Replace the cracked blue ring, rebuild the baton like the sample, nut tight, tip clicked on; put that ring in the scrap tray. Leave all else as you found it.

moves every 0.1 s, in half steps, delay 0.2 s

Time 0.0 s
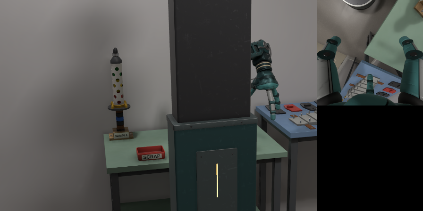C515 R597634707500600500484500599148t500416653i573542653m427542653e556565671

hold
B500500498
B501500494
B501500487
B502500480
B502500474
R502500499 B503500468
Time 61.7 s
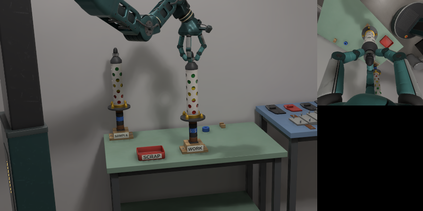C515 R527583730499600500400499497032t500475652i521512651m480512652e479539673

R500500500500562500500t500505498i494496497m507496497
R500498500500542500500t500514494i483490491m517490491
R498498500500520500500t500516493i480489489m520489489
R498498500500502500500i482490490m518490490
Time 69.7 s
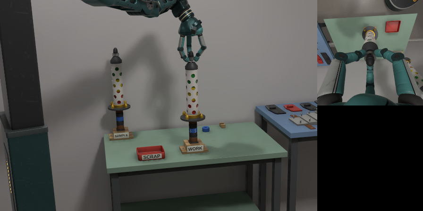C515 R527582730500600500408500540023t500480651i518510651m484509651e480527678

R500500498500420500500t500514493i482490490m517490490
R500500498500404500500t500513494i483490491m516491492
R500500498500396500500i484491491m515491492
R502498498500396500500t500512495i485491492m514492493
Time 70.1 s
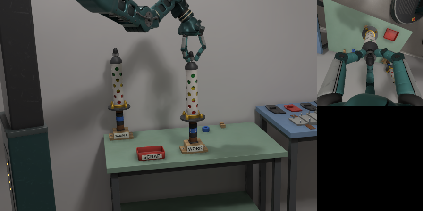C515 R527583730500600500402500482023t500480651i518510651m484509651e478542671

R502498500500420500500t500506498i493496497m507496497
R502500500500454500500t500500499i499500500m501500500
R500500500500482500500t500499500i501500500m499500500
Rt500499500i501501500
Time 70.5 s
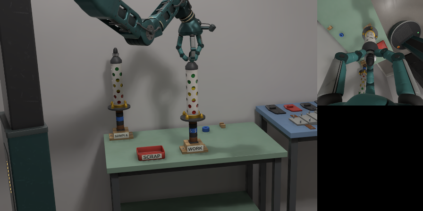C515 R527582730500600500425500433024t500480652i518510652m483510652e481548666

Rt500499500i501501500m499501500
Rt500497499i502501499m498501499
Rt500492500i506504500m493504500
hold
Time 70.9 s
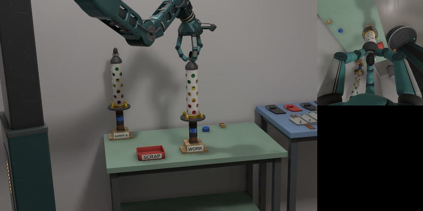C515 R527582730500600500428500430028t500477652i520512652m481511652e481548666

Rm494503501
hold
hold
hold
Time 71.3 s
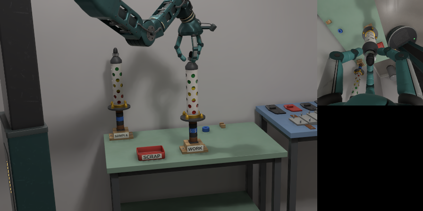C515 R527582730500600500428500430043t500470652i526515652m474515652e481548666

R500492500500510500500
R500484500500522500500t500502500i498499500m502499500
R500478500500526500500t500508500i493496500m507496500
R500480498500524500500t500511500i490494500m510494500
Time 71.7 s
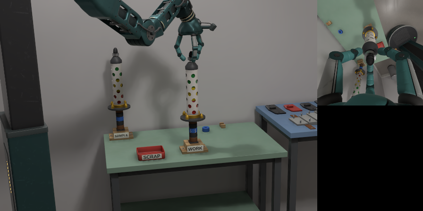C515 R527580730500600500422500438041t500471652i525514652m475514652e480547667

R500488500500516500500t500511500i490494500m510494500
Rt500503499i496498498m504498498
R500500500t500501500i499499500m501499500
Rt500502500i499499500m501499500
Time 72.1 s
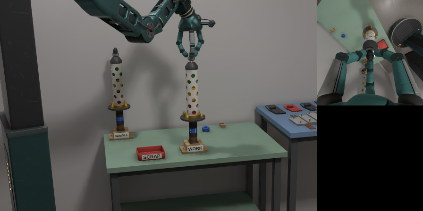C515 R527578730500600500416500445020t500482652i516509652m484509652e480545668

Rt500505499i494497498m506497498
Rt500501500i499500500m501500500
Rm501500500
Rt500505498i494496497m506497497
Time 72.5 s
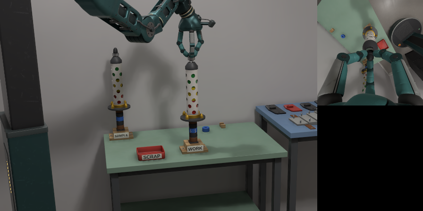C515 R527578730500600500416500445017t500483652i515508652m486508652e480545668

Rt500510495i487492493m512493493
Rt500512494i485491491m515492491
Rm513492493
Rt500510495
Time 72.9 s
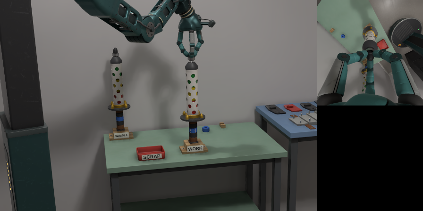C515 R527578730500600500416500445014t500485651i514508651m488507650e480545668

hold
hold
R500478500
R498460500
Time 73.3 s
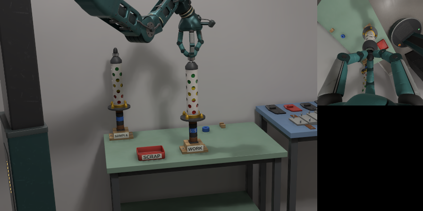C515 R527578730500600500416500445014t500485651i514508651m488507651e480545668

R486464505
R471486510
R447512522
R428532531
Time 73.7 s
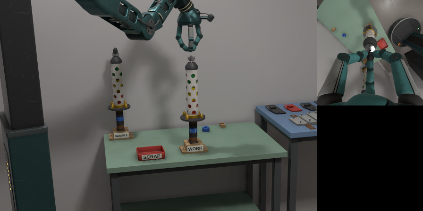C515 R525572731500600500416500445014t500485651i514508651m488507651e479543670

R414548536
R410558536
R412566534
R416572532
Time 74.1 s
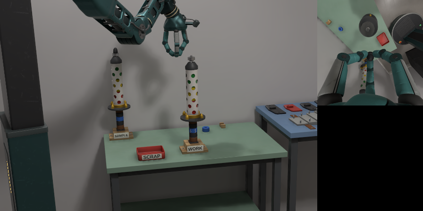C515 R508581738500600500416500445014t500485651i514508651m488507651e469548672

R420578531
R424580531
R430584529
R436582526
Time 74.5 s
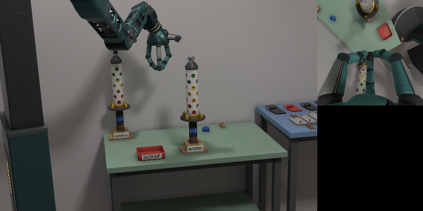C515 R491597744500600499416500445014t500485651i514508651m488507651e459552672

R449564519
R465544512
R482524507
R494508502
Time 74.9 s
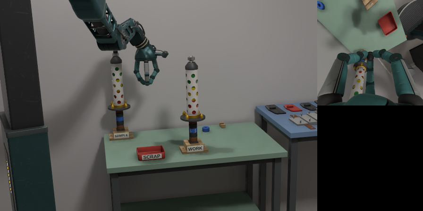C515 R479612749500600499416500445014t500485651i514508651m488507651e453552674

hold
hold
hold
R500504500
R500514500e500516498
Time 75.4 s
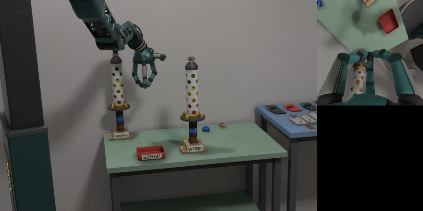C515 R479612749500600500416500445014t500485651i514508651m488507651e453551674

R500524500e500530498
R500534498e500540498
R500542500e500540500
R500552500e500544500
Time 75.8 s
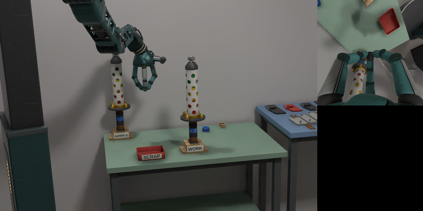C515 R479617749500600500416500445014t500485651i514508651m488507651e453556674

R500556500e500546500
R500552500e500546500
R500546500e500546500
R502542500e500546500
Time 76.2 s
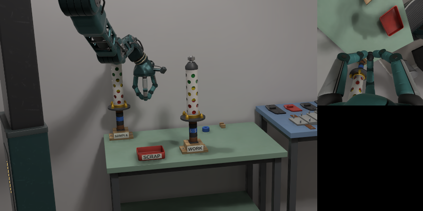C515 R479628749500600500416500445014t500485651i514508651m488507651e453566674

R500546500e500546500
R500548500e500546500
R500546500e500546500
R500542500e500546498
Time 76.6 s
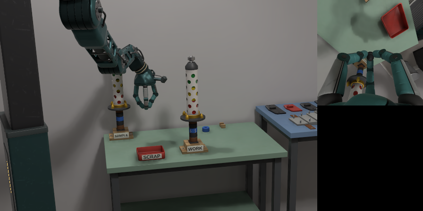C515 R479638749500600500416500445014t500485651i514508651m488507651e453575674

R500542500e500546498
R500544500e500546498
R500548500e500546500
R500546500e500546500
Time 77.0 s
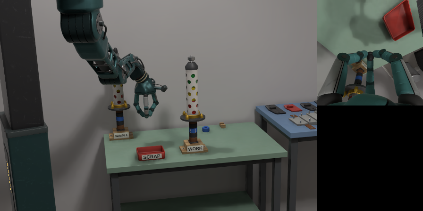C515 R479647749500600500416500445014t500485651i514508651m488507651e453585674

R500546500e500546498
R500544500e500546498
R500544500e500546498
R500546500e500546498
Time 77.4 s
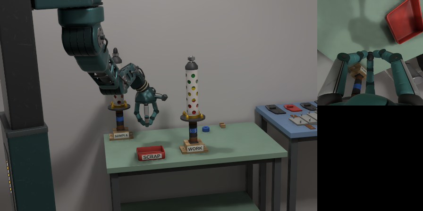C515 R479657749500600500416500445014t500485651i514508651m488507651e453595674

R500544500i486491492m513493493e500546498
R500540500e500546498
R500534500i486491492m513493493e500548498
R500526500i486491492m513493493e500538498
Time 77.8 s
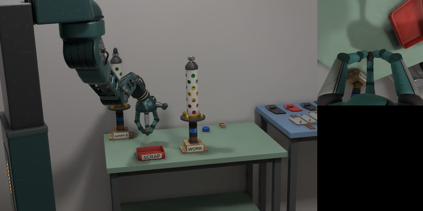C515 R479666749500600500416500445014t500485651i514508651m488507651e453604674

R500516498i486490492m513493493
Ri486490492m513493493
Ri486490492m513493493
Ri486490492m513493493
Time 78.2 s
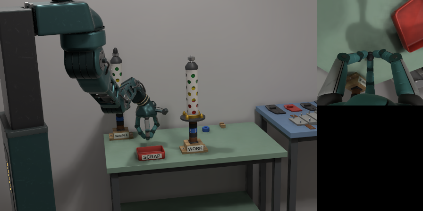C515 R479670749500600500416500445014t500485651i514508651m488507651e453609674

Ri486490492m513493493
Ri486490491m513493493
R500504500i486490491m513493493
R500514502i486490491m513493493
R502522502i486490492m513493493
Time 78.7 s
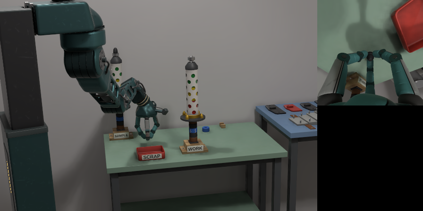C515 R479670749500600500416500445014t500485651i514508651m488507651e453609674

R502524502i486490492m513493493
R500522500502500500500i486490492m513493493
R500518500i486490491m513493493
R500516498t500506497i492494495m508496496
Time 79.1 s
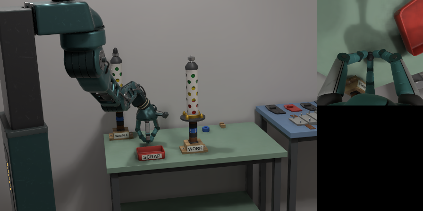C515 R479675749500600500416500445014t500485651i514508651m488507651e453608675

R500508502t500501499i498499499m501499499
Rt500499500i501500500m499500500
Rt500499500i501501500m499501500
Rt500498500i501501500m499501500
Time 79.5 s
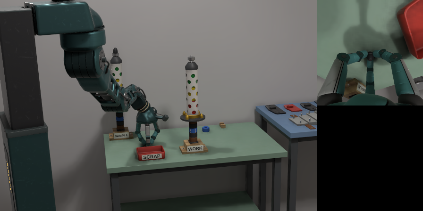C515 R479677749500600500416500445017t500483651i515509652m486508651e453608675

Rt500498500i502501500m498501500
Rt500494500i505503500m494503500
Rt500494501m494503501
Ri504502501m495503501
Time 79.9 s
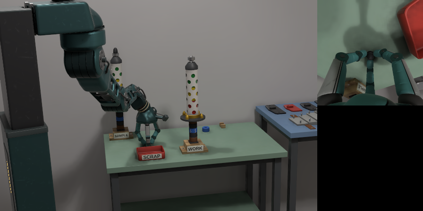C515 R479677749500600500416500445023t500480651i517510652m484509651e453608675

Rt500498501
R500498498i502501500
R500494500t500499500m499501500
R500492500
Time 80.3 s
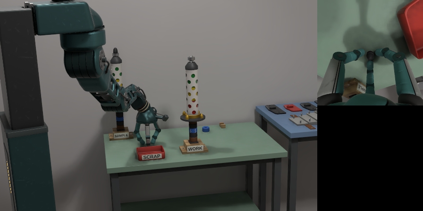C515 R479677749500600500416500445032t500475653i521512652m479512652e453608675

hold
hold
hold
R502474500t500496500i503502500m496502500
R502448500500502500500
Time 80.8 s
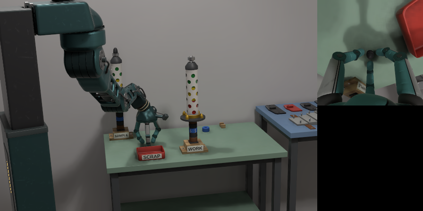C515 R479676749500600500416500445034t500475652i522513652m478513652e453608675

R506418498500506500500
R508400495500510500500
R512388495500514500500
R514386493498516500500
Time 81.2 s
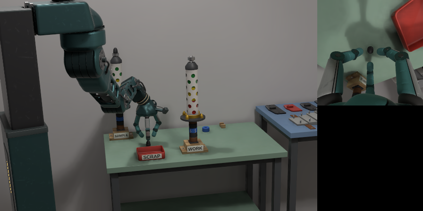C515 R480660749500600501414501449042t500471652i525514652m475515652e453609674

R516386495498516500500
R516386495498516500500
R516386493498518500500
R516384493500518500500
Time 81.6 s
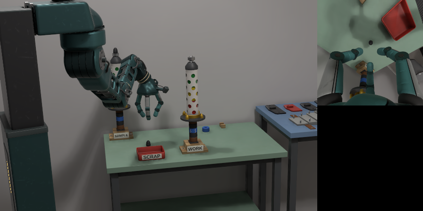C515 R483640748500600501410501457042t500471652i525514652m475515652e455601679

R514386495500518500500
R516386495498516500500
R518386493498516500500
R521386491500518500500
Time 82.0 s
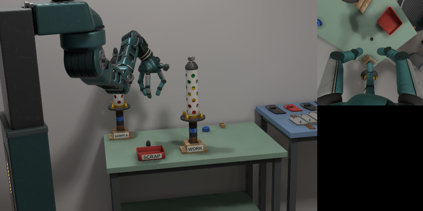C515 R486615747500600501405501470042t500471652i525514652m475515652e458587685

R529390488500520500500
R541394483500520500500
R557406476500520500500
R572418471500522500500
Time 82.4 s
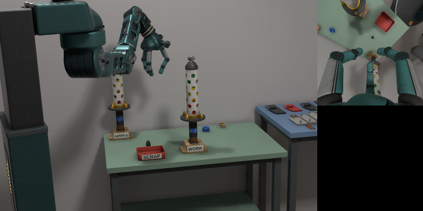C515 R491592744500600500402500482042t500471652i525514652m475515652e462569688

R586434464500522500500
R596450462500522500500
R600470459500520500500
R598484461500518500500
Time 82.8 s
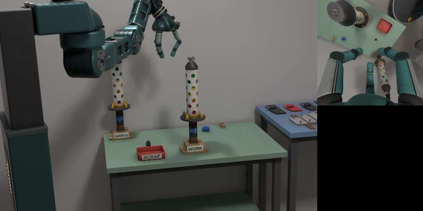C515 R507576738500600500400500498042t500471652i525514652m475515652e472553685

R580506469500514500500
R557524478500508500500t500503500i498499500m502499500
R527538490500504500500t500505500i497498500m504498500
R510542497t500505500i497498500
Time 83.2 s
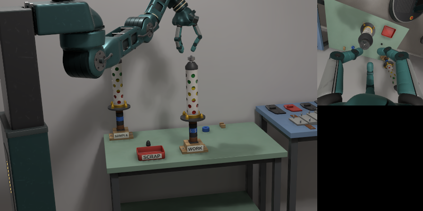C515 R525574730500600500400499510042t500471652i525514652m475515652e481548680

R500530500t500505500i497498500m504498500
Rt500505500i497498500m504498500
Rt500503500i497498500m504498500
Rt500501500i496498500m504498500
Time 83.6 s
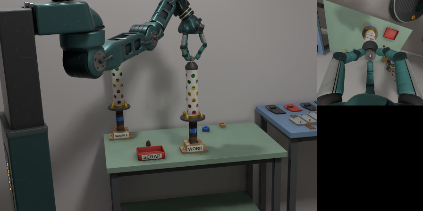C515 R527581730500600500401500511031t500477652i521512652m479512652e482555680

Rt500499500i496498500m503498500
Rt500504498i496498498m504498498
Rt500513495i487492493m513492493
Rt500520490i478487486m522487486
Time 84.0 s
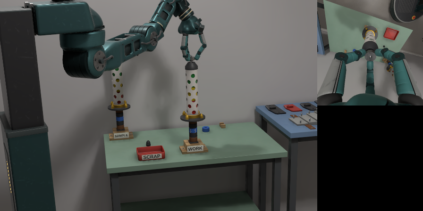C515 R527581730500600500401500511026t500478652i519511653m482510652e482555681

Rt500521489i475485484m524486484
hold
Rm523487486
hold
